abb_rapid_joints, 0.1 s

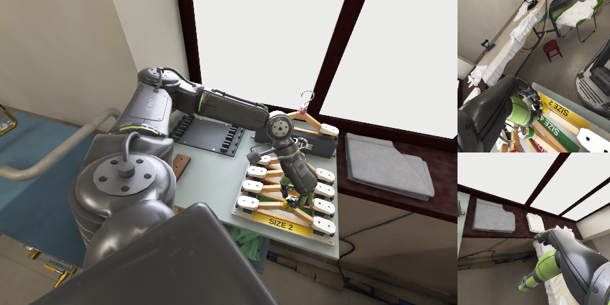R joints 94 27 -65 87 -120 96 -128, 578 -113 399, 0 0 -100, 100 0 0, 96, tips 15 -12 123, 21 106 124, 4 106 125, -13 107 122, -28 104 102. L joints 74 66 -92 112 107 -50 -51, 381 195 129, -1 -1 -100, -9 100 -1, 17, tips 16 -29 124, 24 -61 126, 6 -60 125, -10 -43 56, -22 -42 51. Torso joints 474. Base. Head 54 48. Camera 69 65 645, 39 54 -74, 81 -59 0
T_ROB_R: MoveAbsJ [93.8,27.3,-65.1,87.5,-119.7,95.9,-128.0], vmax, fine, tool0;
T_ROB_R: g_MoveTo 96.0;
T_ROB_R: Set_thumb [14.9,-12.0,123.1];
T_ROB_R: Set_index [21.1,105.6,124.2];
T_ROB_R: Set_middle [3.9,106.3,125.3];
T_ROB_R: Set_ring [-12.5,106.7,121.6];
T_ROB_R: Set_little [-28.2,104.4,102.2];
T_ROB_L: MoveAbsJ [73.6,65.7,-91.7,112.2,106.6,-49.8,-50.6], vmax, fine, tool0;
T_ROB_L: g_MoveTo 16.8;
T_ROB_L: Set_thumb [16.0,-29.0,124.5];
T_ROB_L: Set_index [24.0,-61.1,125.9];
T_ROB_L: Set_middle [6.3,-60.5,125.0];
T_ROB_L: Set_ring [-10.0,-43.1,56.4];
T_ROB_L: Set_little [-21.8,-41.6,51.1];
Set_torso [473.9];
Set_base [0.0,0.0,0.0];
Set_head [54.1,47.8];

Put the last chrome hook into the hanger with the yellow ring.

T_ROB_R: MoveAbsJ [93.8,27.3,-65.0,87.4,-119.6,96.0,-128.0], vmax, fine, tool0;
T_ROB_L: MoveAbsJ [74.2,57.6,-89.9,102.3,116.1,-67.1,-77.4], vmax, fine, tool0;
T_ROB_L: g_MoveTo 1.4;
T_ROB_L: Set_thumb [18.5,-51.3,117.1];
T_ROB_L: Set_index [21.1,-47.6,121.2];
T_ROB_L: Set_middle [6.2,-53.0,122.2];
T_ROB_L: Set_ring [-10.0,-43.2,56.9];
T_ROB_L: Set_little [-21.4,-41.6,51.0];
